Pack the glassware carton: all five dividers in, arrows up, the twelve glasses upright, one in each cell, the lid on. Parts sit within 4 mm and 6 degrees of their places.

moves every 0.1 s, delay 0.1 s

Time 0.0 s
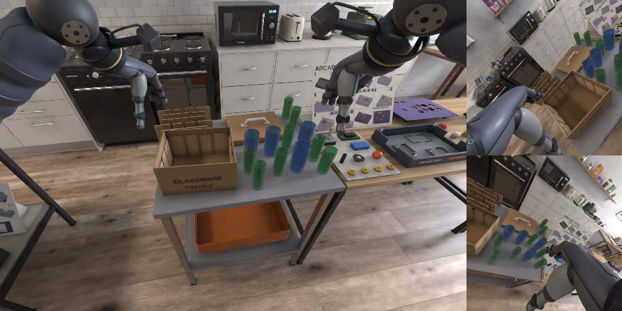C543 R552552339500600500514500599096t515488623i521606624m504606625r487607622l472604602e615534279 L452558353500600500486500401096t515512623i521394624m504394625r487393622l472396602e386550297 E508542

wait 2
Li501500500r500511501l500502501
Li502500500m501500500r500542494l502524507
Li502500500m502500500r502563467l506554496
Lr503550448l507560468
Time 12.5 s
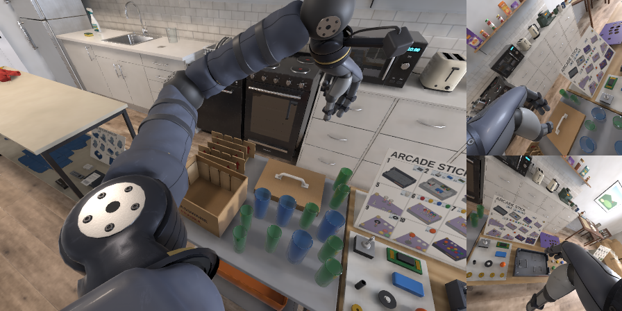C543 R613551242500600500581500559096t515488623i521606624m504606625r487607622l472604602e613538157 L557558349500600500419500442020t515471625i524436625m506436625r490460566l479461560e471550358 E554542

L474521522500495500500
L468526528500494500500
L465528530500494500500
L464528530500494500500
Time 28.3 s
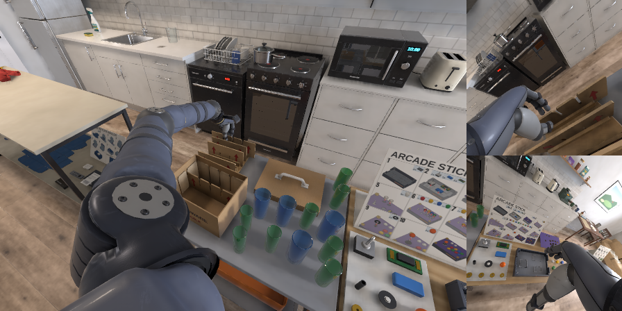C543 R613551242500600500581500559096t515488623i521606624m504606625r487607622l472604602e613538156 L493645443500600500455500411020t515470625i524436626m506436626r490460566l479461559e451571354 E554542

L499500500
hold
hold
Lt500494500i500505500m500505500
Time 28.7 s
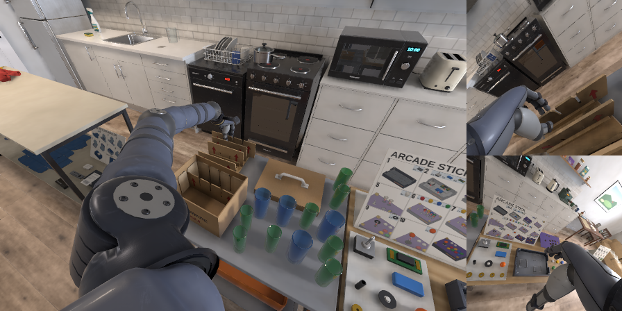C543 R613551242500600500581500559096t515488623i521606624m504606625r487607622l472604602e613538157 L493646444500600500455500411020t515470625i524436626m506436626r490460566l479461559e451571354 E554542

Lt500493500i500506500m500506500
Lt500493500i500506500m500506500
Lt500494499i500506499m500506499
Lt500494500i500506500m500506500
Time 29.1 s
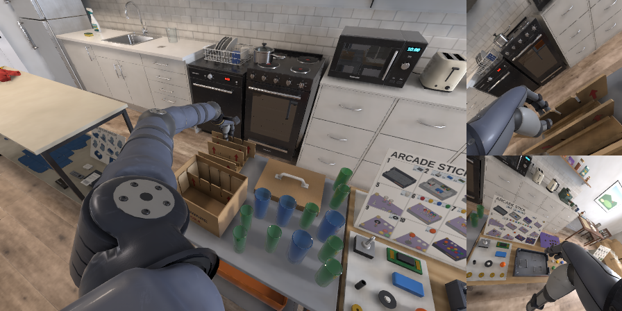C543 R613551242500600500581500559096t515488623i521606624m504606625r487607622l472604602e613538157 L493646444500600500455500411008t515464625i524441626m506442626r490460566l479461559e451571354 E554542

Lt500495500i500505500m500506500
Lt500499500i500502500m500501500
Lt501494498i499502499m500503498l500500499
L500499500t501490496i499503498m500503497r500500497l501500497
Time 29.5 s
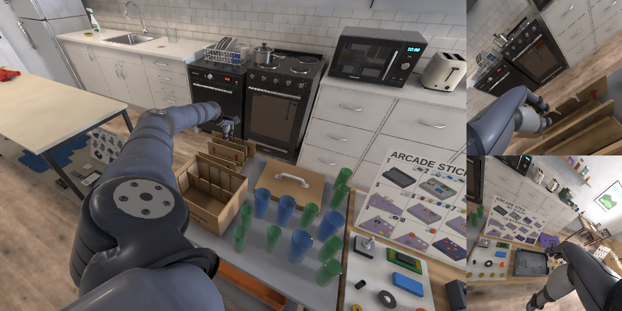C543 R613551242500600500581500559096t515488623i521606624m504606625r487607622l472604602e613538157 L493646444500600500455500411001t515462626i524446626m506446627r490460566l479461559e451571354 E554542

L500489500
L500476500t501490497i499505499m500506498r500500497l501499497
L500461500t501491497r500500497l500500498
L500452499m499506498l500500498
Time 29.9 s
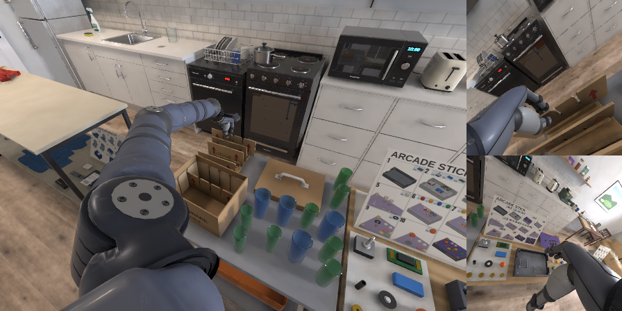C543 R613551242500600500581500559096t515488623i521606624m504606625r487607622l472604602e613538156 L493641443500600500455500411000t515460624i524445626m507445626r490460563l479461556e449569353 E554542

L500448499i499505498r500500497l500500498
L500448498
L497451490
L492458479499499500500r499499499l500499499
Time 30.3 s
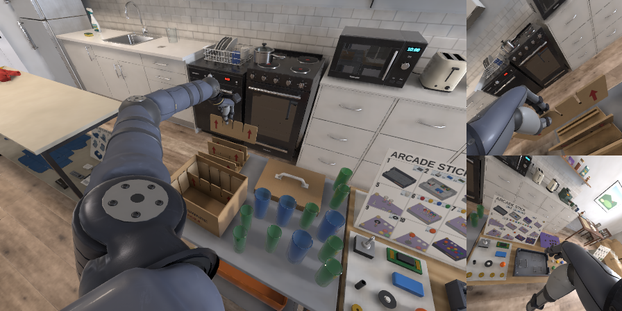C543 R613551242500600500581500559096t515488623i521606624m504606625r487607622l472604602e613538157 L493619443500600501455500411000t515461625i524446626m506446626r491460559l479461554e443562353 E554542

L487473465
L484488454500498500500
L482497450r500499499l500499499
L482500449499499499500
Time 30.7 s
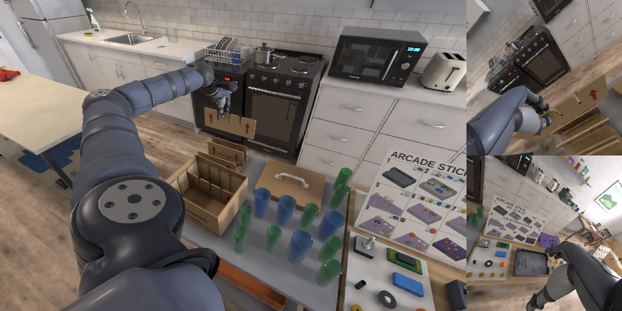C543 R613551242500600500581500559096t515488623i521606624m504606625r487607622l472604602e613538157 L488607429499600501457500410000t515461625i524446626m506446626r490459559l478460553e427555345 E554542

L483501449499498499500e464486469
L483502449499498500500e468488468
L483501449e471488467
L482501449498499500500e474486466
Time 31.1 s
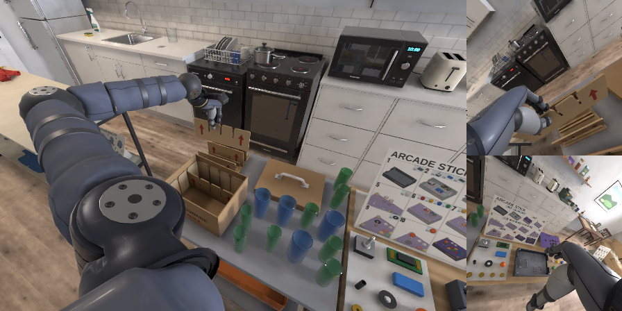C543 R613551242500600500581500559096t515488623i521606624m504606625r487607622l472604602e613538157 L481606407500600501460501408000t515461625i524446626m506446626r490458558l478459552e411548332 E554542

L483501450499498500500e475488464
L483501450499498500500
L483501449
L482501449499499500500
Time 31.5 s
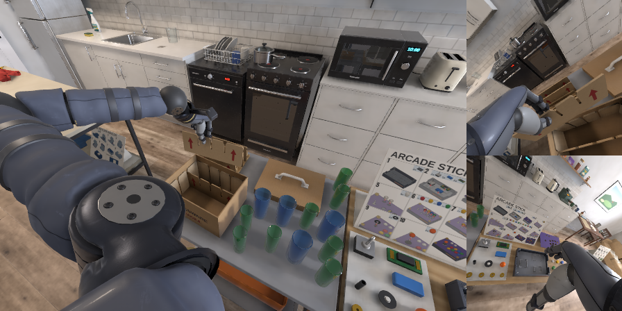C543 R613551242500600500581500559096t515488623i521606624m504606625r487607622l472604602e613538157 L474607386500600501462501407000t515461625i524446626m506446626r490458558l478459552e400543316 E554542

L483501452499499500500
L485502458499499500500e488493460
L491509471499499500500e492500474
L495515485e497504490
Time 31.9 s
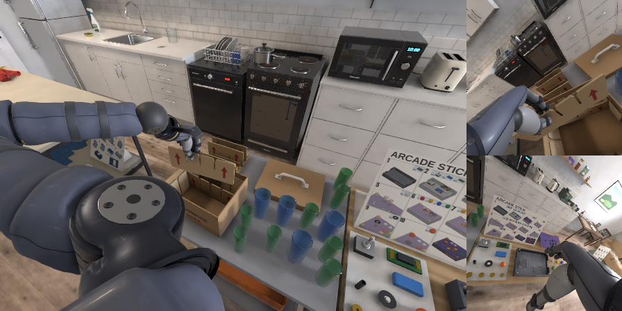C543 R613551242500600500581500559096t515488623i521606624m504606625r487607622l472604602e613538157 L466607365500600501464501407000t515461625i524446626m506446626r490458558l478459552e393538297 E554542

L498513495
L499508500
L500503500
hold
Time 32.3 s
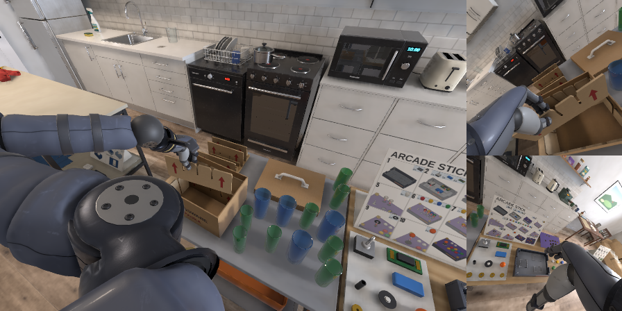C543 R613551242500600500581500559096t515488623i521606624m504606625r487607622l472604602e613538156 L465612361500600500464500407000t515461625i524446626m506446626r490458558l478459552e392540294 E554542

hold
hold
L500505500503501497500
L499509499507502495500
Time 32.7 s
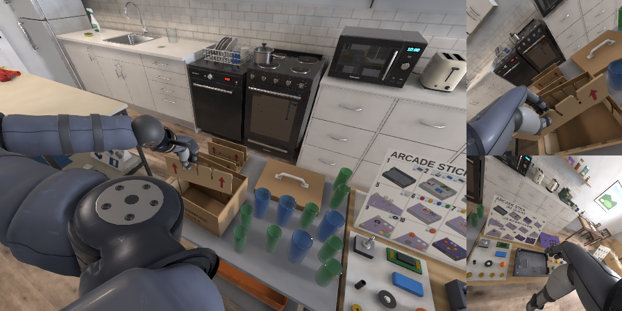C543 R613551242500600500581500559096t515488623i521606624m504606625r487607622l472604602e613538157 L465612361500600500464500407000t515461625i524446626m506446626r490458558l478459552e392540295 E554542

L499510498505502496500
L500510498502503498500
L501510501500505500500
L501510503500508500500
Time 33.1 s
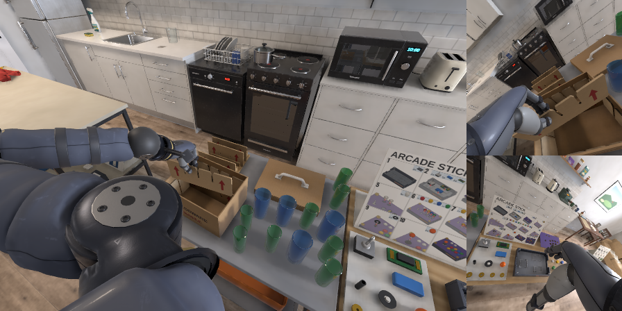C543 R613551242500600500581500559096t515488623i521606624m504606625r487607622l472604602e613538157 L465616361505600507461508408000t515461625i524446626m506446626r490458558l478459552e391544291 E554542

L501509503500509500500
L501507501500508500500
L500505500500506500500
L500503500500504500500
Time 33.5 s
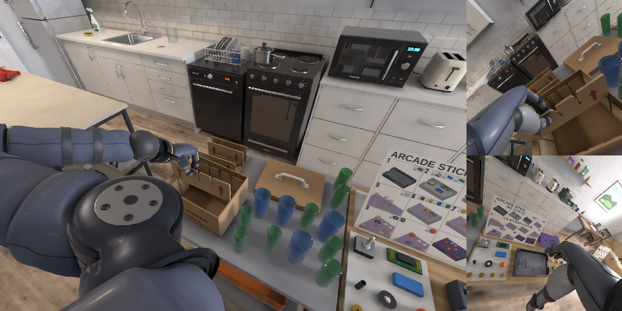C543 R613551242500600500581500559096t515488623i521606624m504606625r487607622l472604602e613538156 L465620362506600506450508414000t515461625i524446626m506446626r490458558l478459552e392541294 E554542

Lt500491498r500499499
hold
L500500500
hold
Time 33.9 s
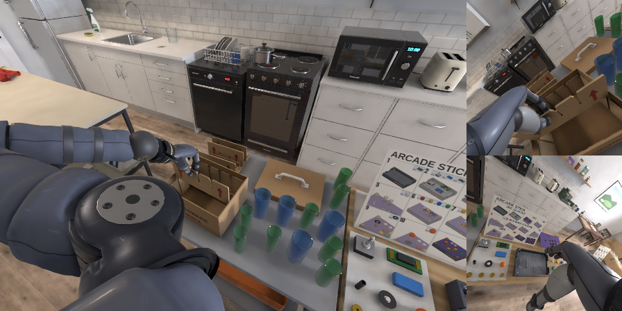C543 R613551242500600500581500559096t515488623i521606624m504606625r487607622l472604602e613538156 L466621362506600506447508415000t515461625i524446626m506446626r490458557l478459552e392540295 E554542

L500500500
L501502501
L501504501
L501505501
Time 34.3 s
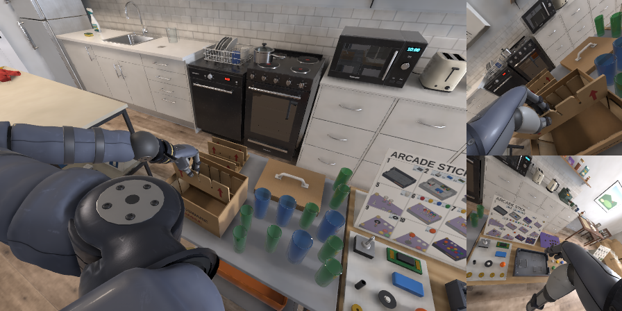C543 R613551242500600500581500559096t515488623i521606624m504606625r487607622l472604602e613538157 L466622362506600506447508415000t515461625i524446626m506446626r490458557l478459552e392540295 E554542

L500505500
hold
L500501500
hold
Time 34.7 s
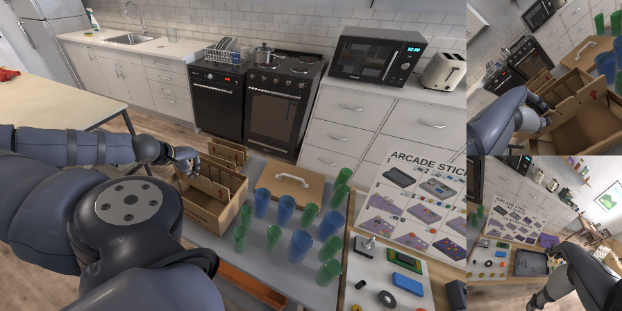C543 R613551242500600500581500559096t515488623i521606624m504606625r487607622l472604602e613538157 L466623362506600506447508415000t515461625i524446626m506446626r490458557l478459552e392542296 E554542

hold
L500503500498499501500
L501508500496499502500
L501513500
L500517500
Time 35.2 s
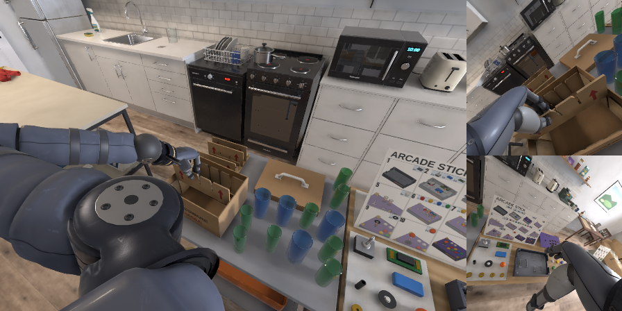C543 R613551242500600500581500559096t515488623i521606624m504606625r487607622l472604602e613538157 L466625362504600503448505415000t515461625i524446626m506446626r490458557l478459552e393542298 E554542

L500519500
L500521500
L500522500e500520504
L500522500e500520503
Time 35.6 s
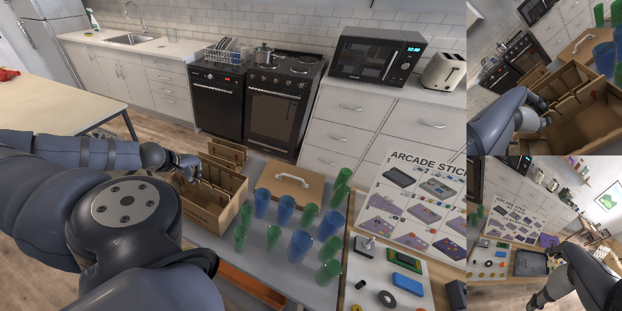C543 R613551242500600500581500559096t515488623i521606624m504606625r487607622l472604602e613538157 L466633362504600502448504415000t515461625i524446626m506446626r490458557l478459552e393547301 E554542

L500522500e500518504
L500521500e502516503
L500518500e502513504
L500514499e501512501
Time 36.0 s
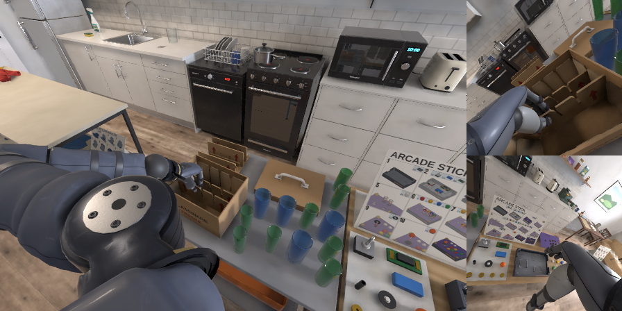C543 R613551242500600500581500559096t515488623i521606624m504606625r487607622l472604602e613538156 L466643362504600502448504415000t515461625i524446626m506446626r490458557l478459552e393555302 E554542

L500510499
L499507500
hold
Lt501490497m500504498
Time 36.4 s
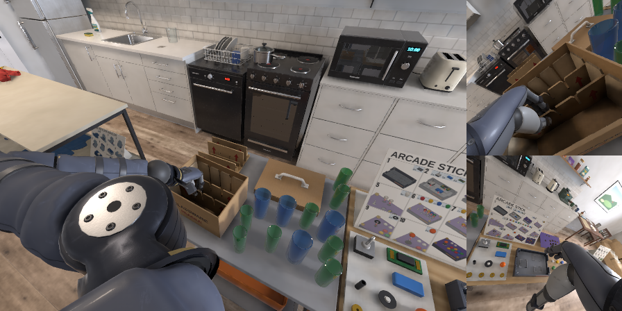C543 R613551242500600500581500559096t515488623i521606624m504606625r487607622l472604602e613538157 L466648362504600502448504415000t514461625i524446626m506446626r490458557l478459552e394559303 E554542

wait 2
Lt501495498i499502499m500502499
Lt500501500i500501500m499500500
Lt500502500i500499500m500499500
Lt500503500i500497500m500497500
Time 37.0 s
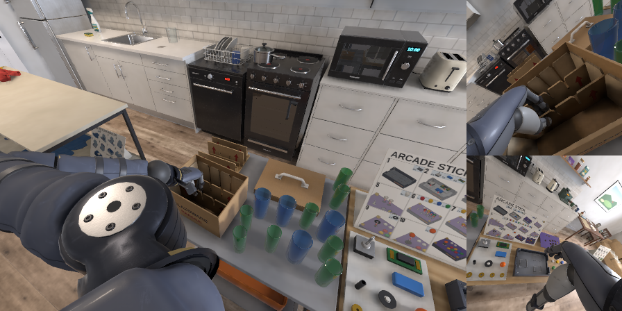C543 R613551242500600500581500559096t515488623i521606624m504606625r487607622l472604602e613538157 L466648362504600502448504415002t515462625i524446626m506445626r490458557l478459552e393559303 E554542

Lt500503500i500496500m500496500
Lt500507500i500492500m500493500r500500502l500500502
Lm500493500r500502503l501502503
Lt500504499m500495499r500503504l501502503
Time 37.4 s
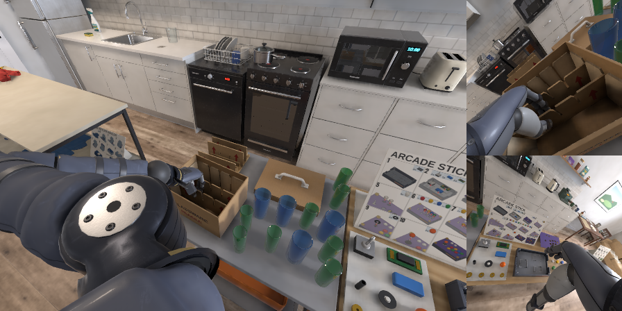C543 R613551242500600500581500559096t515488623i521606624m504606625r487607622l472604602e613538156 L466648362504600502448504415013t515468625i524439626m506440626r490458558l478459553e394559303 E554542

Lr500502504l500501502
Lr500502503l500500502
Lr500500502
Lr500500502l500500502
L500494500m500501500
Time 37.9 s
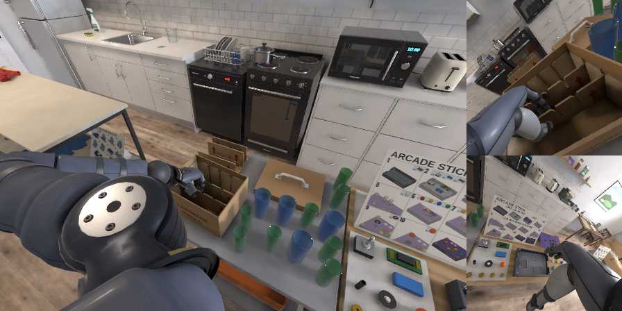C543 R613551242500600500581500559096t515488623i521606624m504606625r487607622l472604602e613538157 L466648362504600502448504415018t515470624i524437626m506436625r490461563l478461556e393559303 E554542

L500484500r500500502l500500502
L500472500
L500460500r500499501
L502454503r500499501l501500501
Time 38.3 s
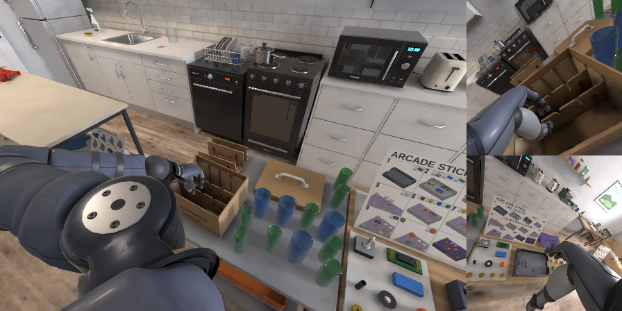C543 R613551242500600500581500559096t515488623i521606624m504606625r487607622l472604602e613538156 L466639362504600502448504415018t515470624i524437626m506437625r490461565l478461559e393550301 E554542

L505455511e504469501
L509466523499499501500e508483514
L514482538499497501500e513496531
L517494547499497501500e518506541
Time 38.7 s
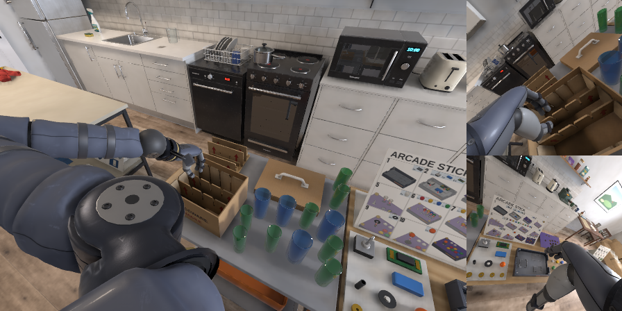C542 R613551242500600500581500559096t515488623i521606624m504606625r487607622l472604602e613538157 L468623368503600502449503414018t515470624i524437626m506437625r490460566l479461559e395541304 E554542

L518500549499497501500e519510541
L518500548500497501500e520512538
L517499547500497501500e522513536
L516504543500497501500
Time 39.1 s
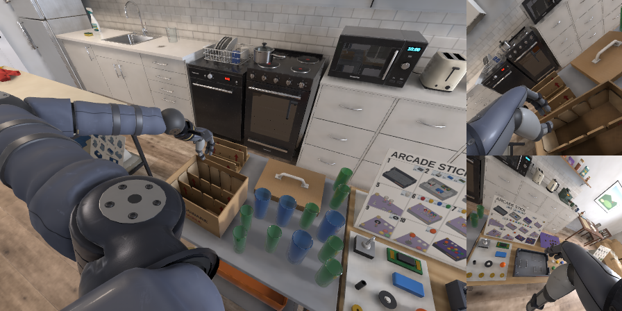C543 R613551242500600500581500559096t515488623i521606624m504606625r487607622l472604602e613538156 L475622387502600500452501412018t515470624i524437626m506437625r490460566l479461559e403545320 E554542

L514514537500498501500
L509521526
L503523513501499501500
L500518503
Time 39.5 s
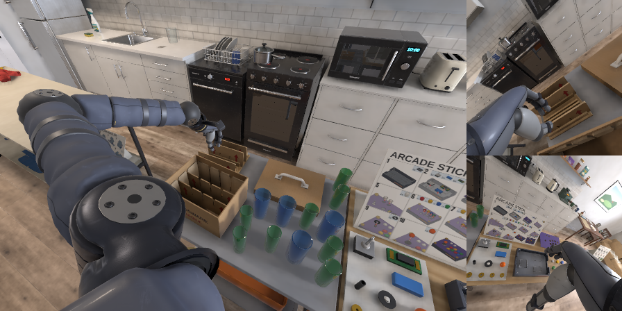C543 R613552242500600500581500559096t515488623i521606624m504606625r487607622l472604602e613538156 L481627403501600499455499411018t515470624i524437626m506437625r490460566l479461559e413550333 E554542

L499510499
L499503499
L500501500
hold
